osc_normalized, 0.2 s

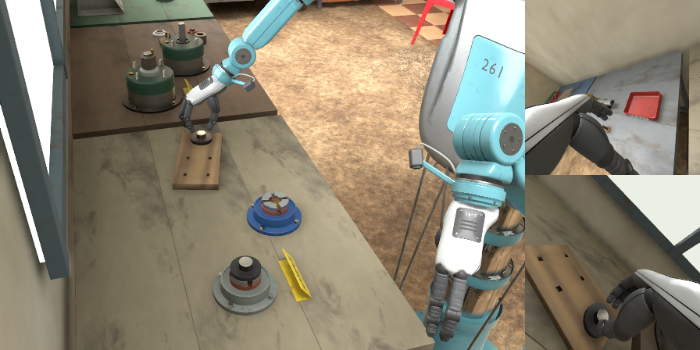R 371 -651 61, 5 -2 -100, 94 -33 5, 32, tips 15 24 124, 21 70 125, 4 70 125. L 464 166 221, 0 0 -100, -81 -59 0, 96, tips 15 12 123, 21 -106 124, 4 -106 125. Base. Camera 958 412 760, -49 -65 -58, -81 58 3

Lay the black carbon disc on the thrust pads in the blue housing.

[-0.002, 0.000, -0.057, 0.000, 0.000, 0.000, 0.33, 0.000, 0.000, 0.000, 0.000, 0.000, 0.000, 0.000, 0.000, 0.000, 0.000, 0.000, 0.000, 0.000, 0.000, 0.000, -1.00, 0.000, 0.000, 0.000, 0.000, 0.000, 0.000, 0.000, 0.000, 0.000, 0.000, 0.000, 0.000]
